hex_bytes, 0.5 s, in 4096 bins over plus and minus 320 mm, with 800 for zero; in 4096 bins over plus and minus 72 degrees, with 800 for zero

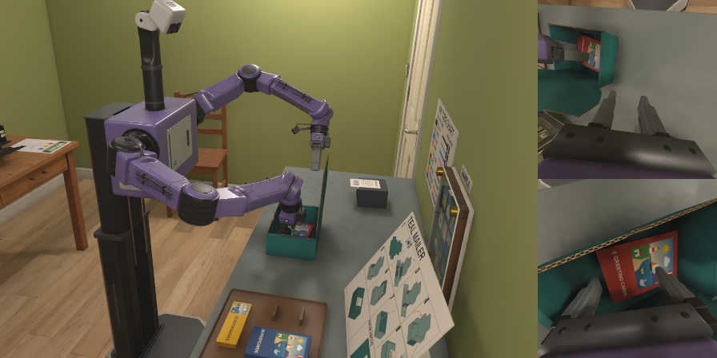R 93 758 1293, 10 95 29, 33 -31 89, 94. L 185 625 1549, -8 91 -41, 18 42 89, 40. Base. Camera 795, 1 40 92, 100 -2 0

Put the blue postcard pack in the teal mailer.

7EF80367B8778007FF000800800800800800800939800800800
